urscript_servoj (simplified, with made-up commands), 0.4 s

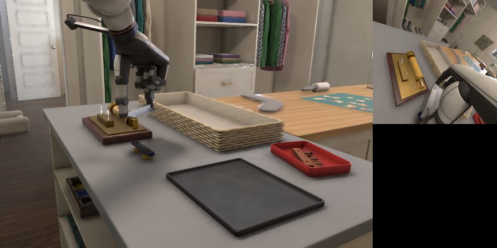R joints 19 1 104 -2 46 -31, 621 -141 112, 0 -2 -100, 99 -11 0, 76, tips 21 0 177, 21 132 178, 9 64 89, -15 61 79, -31 60 72. Torso joints 369. Camera -135 -503 287, 92 28 -26, 29 -96 2
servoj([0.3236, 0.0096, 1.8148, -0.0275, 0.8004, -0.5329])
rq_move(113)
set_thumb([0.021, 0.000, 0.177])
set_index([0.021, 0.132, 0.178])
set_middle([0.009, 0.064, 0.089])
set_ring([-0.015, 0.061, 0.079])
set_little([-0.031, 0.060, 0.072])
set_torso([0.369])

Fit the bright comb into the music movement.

servoj([0.2981, 0.1071, 1.7060, 0.1668, 0.9067, -0.9389])
rq_move(141)
set_thumb([0.021, 0.019, 0.178])
set_index([0.022, 0.113, 0.179])
set_ring([-0.015, 0.062, 0.079])
set_little([-0.031, 0.059, 0.072])
